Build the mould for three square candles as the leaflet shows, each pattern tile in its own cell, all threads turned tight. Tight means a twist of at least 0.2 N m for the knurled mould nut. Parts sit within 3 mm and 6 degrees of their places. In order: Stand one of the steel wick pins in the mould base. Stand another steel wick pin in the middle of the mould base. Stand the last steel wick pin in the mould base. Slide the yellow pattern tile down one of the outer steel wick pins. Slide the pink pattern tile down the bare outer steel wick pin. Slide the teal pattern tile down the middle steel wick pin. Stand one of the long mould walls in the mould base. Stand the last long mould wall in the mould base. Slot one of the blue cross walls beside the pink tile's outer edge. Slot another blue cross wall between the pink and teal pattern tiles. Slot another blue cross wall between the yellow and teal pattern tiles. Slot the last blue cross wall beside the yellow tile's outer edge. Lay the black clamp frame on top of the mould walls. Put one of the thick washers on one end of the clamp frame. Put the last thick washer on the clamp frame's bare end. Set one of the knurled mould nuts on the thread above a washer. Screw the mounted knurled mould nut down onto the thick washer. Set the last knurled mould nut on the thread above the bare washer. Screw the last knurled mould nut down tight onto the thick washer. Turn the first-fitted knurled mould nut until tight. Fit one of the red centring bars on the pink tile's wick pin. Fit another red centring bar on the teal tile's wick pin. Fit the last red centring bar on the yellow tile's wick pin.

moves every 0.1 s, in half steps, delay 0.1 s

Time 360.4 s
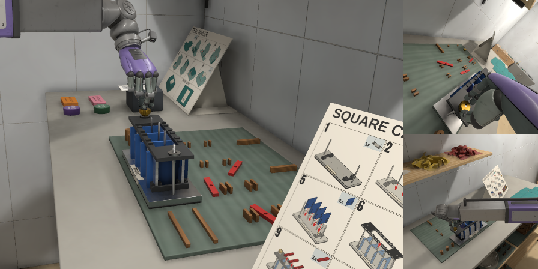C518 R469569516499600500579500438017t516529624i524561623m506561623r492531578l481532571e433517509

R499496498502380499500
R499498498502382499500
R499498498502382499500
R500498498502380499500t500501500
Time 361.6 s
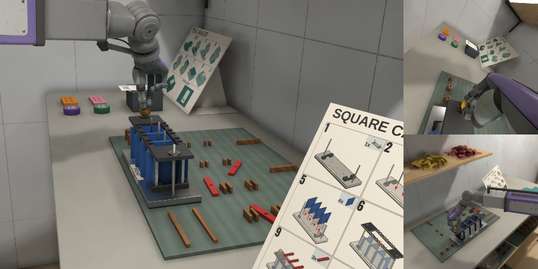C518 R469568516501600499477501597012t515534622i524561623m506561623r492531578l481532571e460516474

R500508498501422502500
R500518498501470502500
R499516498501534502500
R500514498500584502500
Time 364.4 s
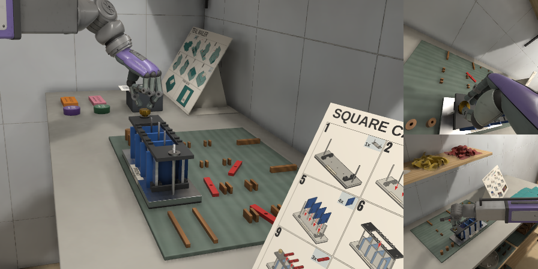C518 R469569516499600499600501500012t516534622i524561623m506561623r492531578l481532571e429516489

R499496498502382499500
R501496496504384501500
R503496497504386501500
R502496499504382501500
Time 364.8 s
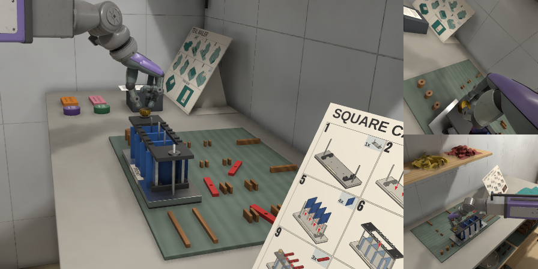C518 R469569516500600498561502579012t516534622i524561623m506561623r492531578l481532571e438516474

R502496499504382501500
R500496498503382503500
R500496498503380503500
R502496499503380503500
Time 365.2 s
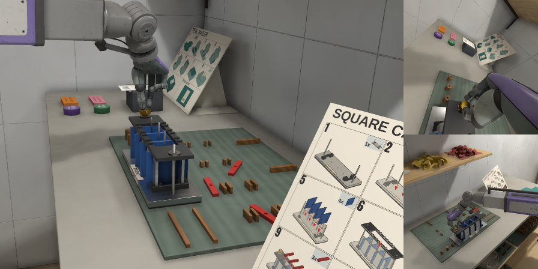C518 R469569516501600499483501599012t516534622i524561623m506561623r492531578l481532571e458516473

R502496499501410502500
R502496499501454502500
hold
R499498496500498502500
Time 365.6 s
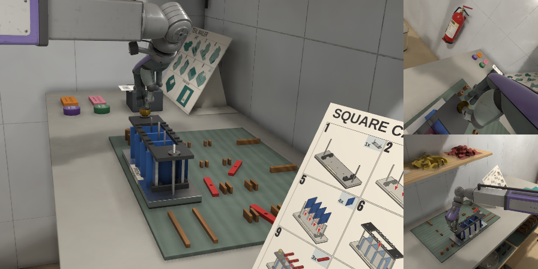C518 R469568516501600500445500584012t516534622i524561623m506561623r492531578l481532571e468517479

hold
hold
R499510498
R499520498500508500500
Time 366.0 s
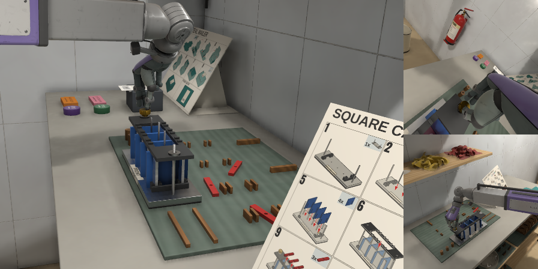C518 R469569516500600500445500584012t516534622i524561623m506561623r492531578l481532571e468517479

R500516498500546500500
R500512498500588500500
R498512500500612500500t500500501i499500500
R499512498500618500500
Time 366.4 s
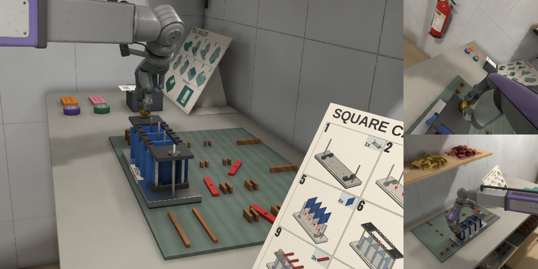C518 R469570516500600499482501598012t515535621i524561623m506562623r492531578l481532571e457518473

R500512498502618499500m500499500
R500512498502614499500t501499502
R500512500500614498500
R500512500500616498500t501498502m500497499
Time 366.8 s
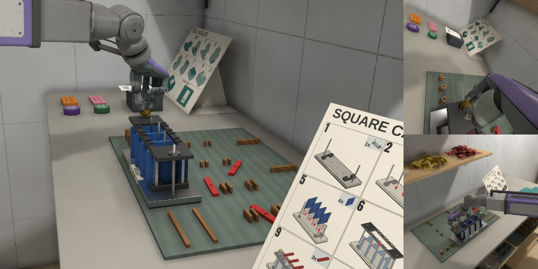C518 R469570516499600499559501581011t515536621i523562623m506563623r492531578l481532571e438517474

R500512500500614498500t501497502
R502512499499618498500
R502512499499620498500t500496502
R502512499499620498500m499497499
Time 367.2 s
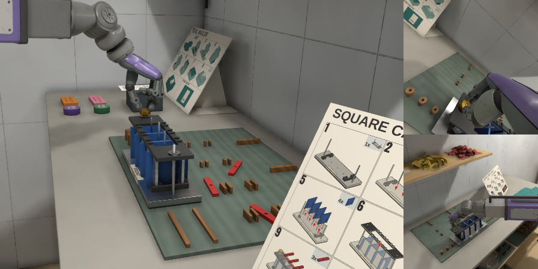C518 R469570516498600500599502514011t516536622i523561623m507562623r492531578l481532571e429517490

R502512499499620498500t500496502
R502512499498622500500t500495502i501499500m500497499
R502512500498620500500
R502512500496618499500
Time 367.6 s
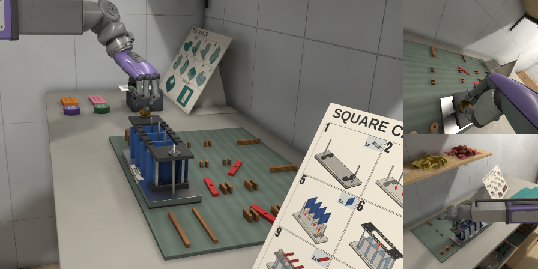C518 R469570516499600502577501436010t514535622i524561623m506560622r492531578l481532571e435518511

R502502499496582499500t502495502m500499500
R502492499i500501500
R500490498498480501500t503495502
R500492498500434502500t502498500m500501500
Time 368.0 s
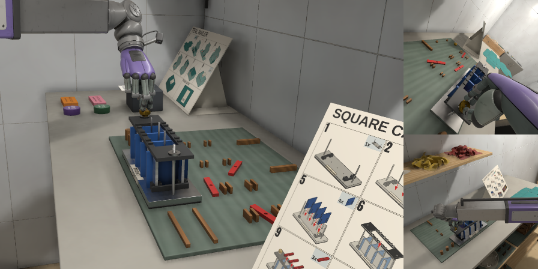C518 R469569516500600500541500409013t515532623i524561623m506559622r492531578l481532571e440517517

R499494498500410500500t500502499
R499496496500404498500t499503498
R499496498500402498500
R499498498500404498500
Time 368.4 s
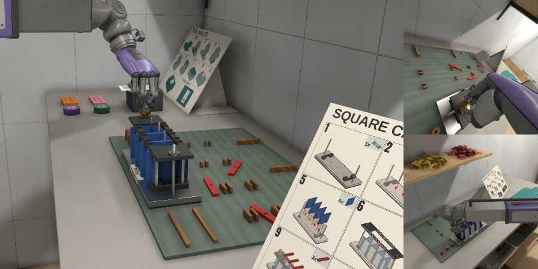C518 R469569516499600500586500449013t515533622i524561623m506561622r492531578l481532571e430517503

R501508496502432499500
R501518496
R500518498502524500500
R500512498500566500500
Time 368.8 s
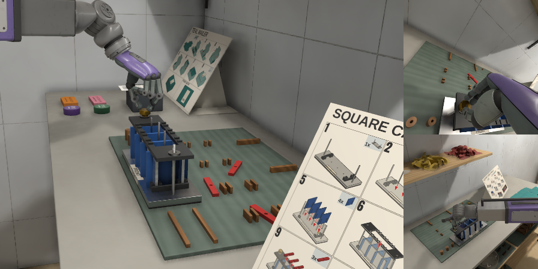C518 R469570516500600500599500483012t515534621i524561623m506561623r492531578l481532571e428518497

R500512498500590500500i499500500
R500510498500598500500t501499502
R500510498500600500500
R500510498498596500500m500500501
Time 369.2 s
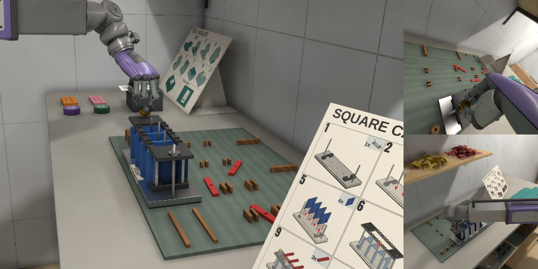C518 R469570516500600501571501430011t514535621i524561623m506561623r492531578l481532571e435518512

R503502497498568501500
R503490497498532501500t502498502
R501488496t503497502m500499500
Rt502499500
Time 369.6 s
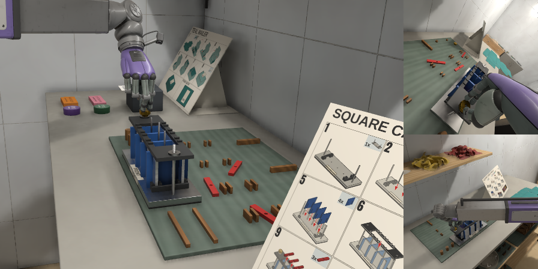C518 R469569516500600500540500408013t515534623i523561623m506561623r492531578l481532571e442517518

Rt500500499m500500499
Rt499501499
hold
R503496497t499498499i500502500m500502500
R510490492500496500500t500495499i500505500m500506500
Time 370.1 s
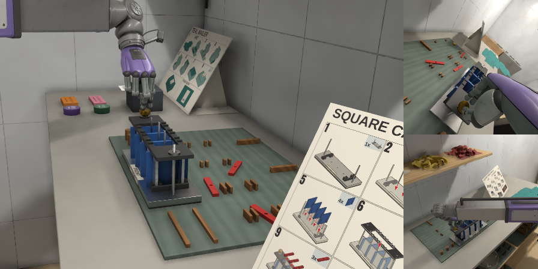C518 R469569516500600500540500408013t515534622i523561623m506561623r492531578l481532571e442517518

R521484481500490500500t500491500i500509500m500509500
R540480467500482500500t500489500i500511500m500511500
R557484455500476500500
R570496446500468500500t500495500
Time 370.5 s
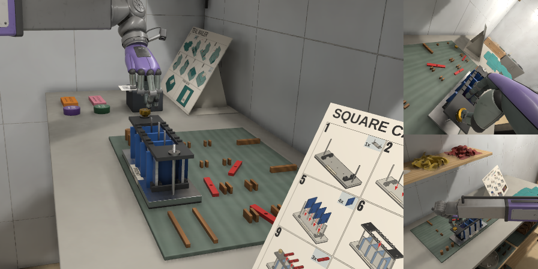C518 R477566510499600500550500413035t515523622i523573623m506573623r492531578l481532571e446514512

R575506441500464498500
R580514438500464498500
R582518437500464498500
R582520437500462498500
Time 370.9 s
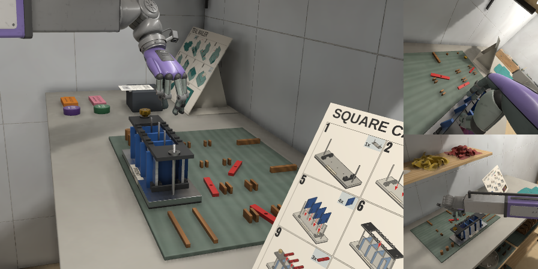C518 R493568499499600500570500428038t515521622i523574623m506574623r492531578l481532571e455516497

R580520436500462498500
R580522436500462498500
R580522436500464498500
R580520436500464498500
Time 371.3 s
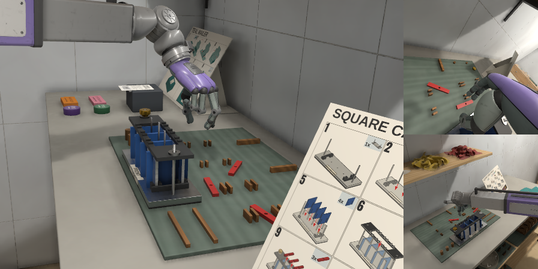C518 R509573486499600500586500449038t515521622i523574623m506574623r492531578l481532571e465520481

R580520436500464498500
R580520436500462498500
R582520437502462499500
R580520436502464499500
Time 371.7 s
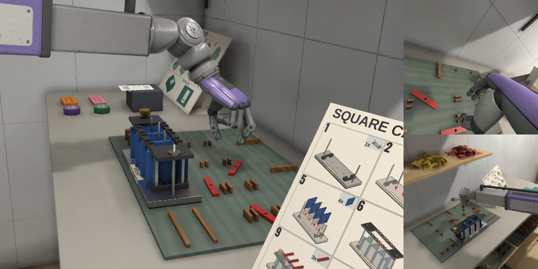C518 R524577476499600499595500470038t515521622i523574623m506574623r492531578l481532571e478524464

R582520437500464498500
R582520437500462498500
R580520438500462498500
R580522436502464499500
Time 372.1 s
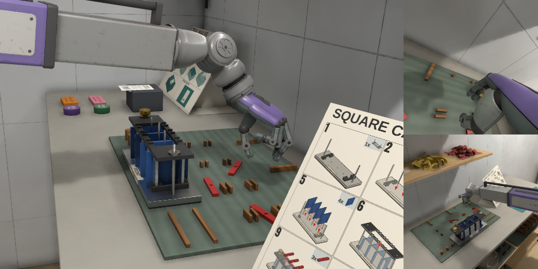C518 R541581463499600499600501496038t515521622i523574623m506574623r492531578l481532571e492528448

R580522436502464499500
R580520438502464499500
R575520443500466498500
R562522452500472498500
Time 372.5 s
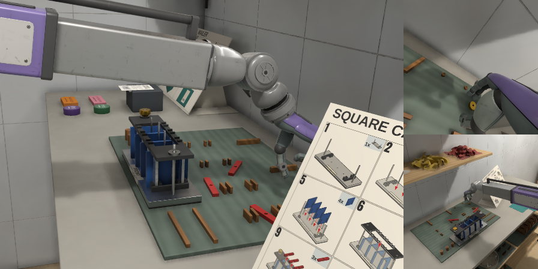C518 R557585451500600500598500521038t515521622i523574623m506574623r492531578l481532571e509532432

R544522464500480498500
R526516478500488500500
R511510488
hold
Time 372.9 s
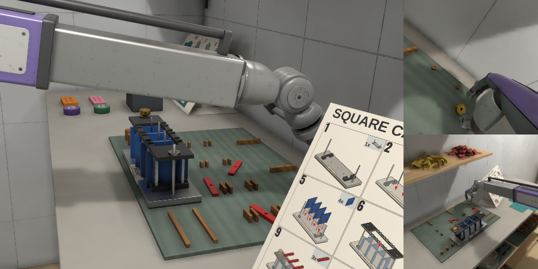C518 R565590445500600500594500534038t515521622i523574623m506574623r492531578l481532571e517535426

hold
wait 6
R498498500
hold
hold
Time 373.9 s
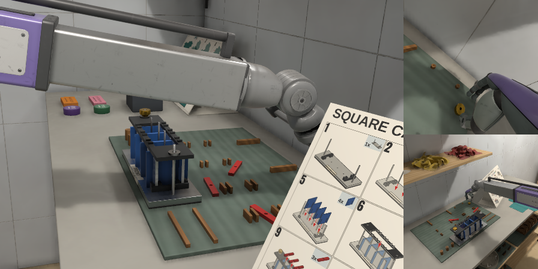C518 R565590445500600500594500534038t515521622i523574623m506574623r492531578l481532571e516536426

R498504500502498499500
R498514500
R498526500
R499534498
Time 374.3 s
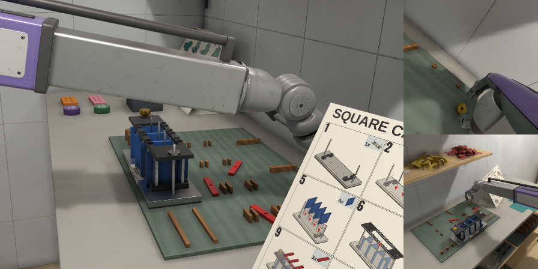C518 R565593445500600501594499534038t515521622i523574623m506574623r492531578l481532571e516538426

R499536498
R499530498
R498518500
R498510500
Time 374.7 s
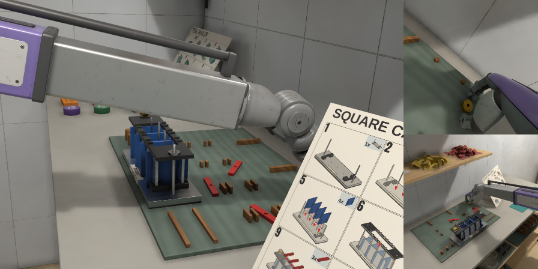C518 R565600445500600501594499534038t515521622i523574623m506574623r492531578l481532571e517544426

hold
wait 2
Rt500504500i500498500m500497500
Rt500505500i500496500m500496500
Rt500505500m500496500
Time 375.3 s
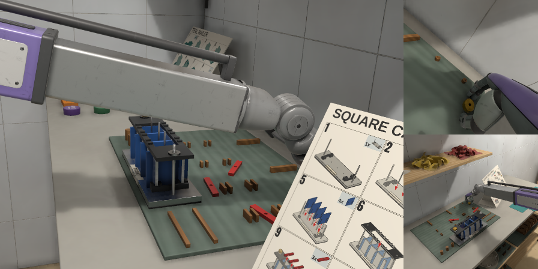C518 R565600445500600501594500534034t515523622i523572623m506572623r492531578l481532571e517544426

Rt500505500i500497500m500496500
Rt500504500i500497500m500496500
Rt500504500i500497500m500496500
Rt500505500i500497500m500496500
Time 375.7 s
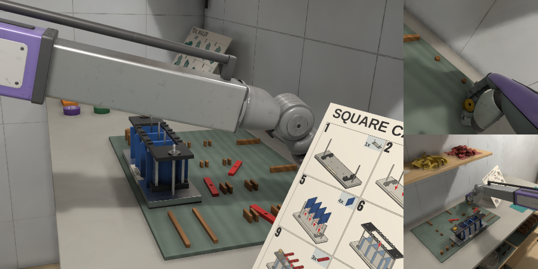C518 R565600445500600501594500534026t515527622i523568623m506567623r492531578l481532571e517544426

Rt500505500i500497500m500496500
Rt500500499i500497500m500495500
Rt500500499i500497500m500501500
Ri500496500m500501500
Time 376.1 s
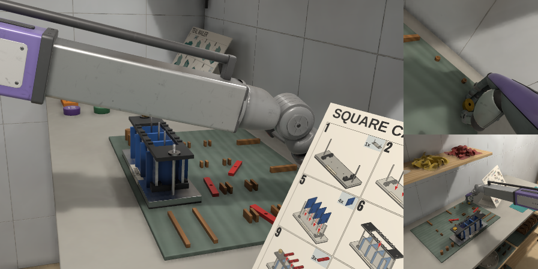C518 R565600445500600501594500534023t515527622i523565623m506565623r492531578l481532571e517544426

hold
Rt500503500i501500500m500498500
Rt501508498i500498499m500495498r500499498l501500498
Rt501509498i499497499m500495498r500499496l502499496
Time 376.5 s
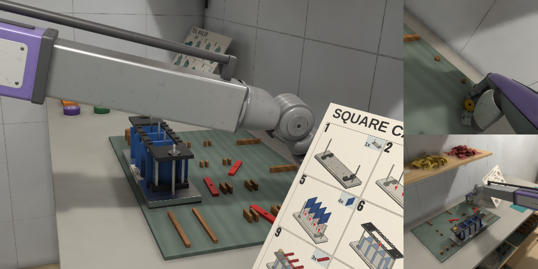C518 R565600445500600501594500534022t515527622i524564623m506565623r492531578l482532570e517544426

Rt501508498
Rt501509498r500499496l502499496
Rt501510497i500495499m499495498r500499496l502500496
Rt501511497r500499496l502500496
Rr500499496l501499496
